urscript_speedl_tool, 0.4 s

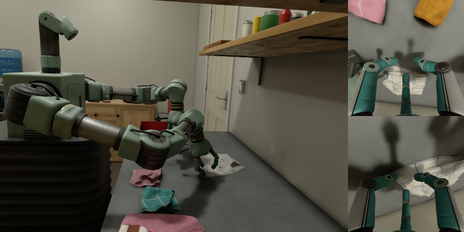R 154 410 944, 33 91 24, 48 -38 79, 42, tips 0 -29 146, 25 15 147, -25 15 147. L 30 330 1034, 5 100 -1, -71 4 71, 41, tips 0 29 147, 25 -14 147, -25 -14 147. Base. Camera 443, 1 20 98, 100 -4 0

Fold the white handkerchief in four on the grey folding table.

speedl(in_tool([0.002, -0.004, 0.010, 0.00, 0.00, 0.00]), a=5) # right
rq_move(180) # right
set_thumb([0.000, 0.000, 0.000]) # right
set_index([0.000, 0.000, 0.000]) # right
set_middle([0.000, 0.000, 0.000]) # right
speedl(in_tool([0.000, 0.000, 0.000, 0.00, 0.00, 0.00]), a=5) # left
rq_move(180) # left
set_thumb([0.000, 0.000, 0.000]) # left
set_index([0.000, 0.000, 0.000]) # left
set_middle([0.000, 0.000, 0.000]) # left
set_base([0.000, 0.000, 0.000])
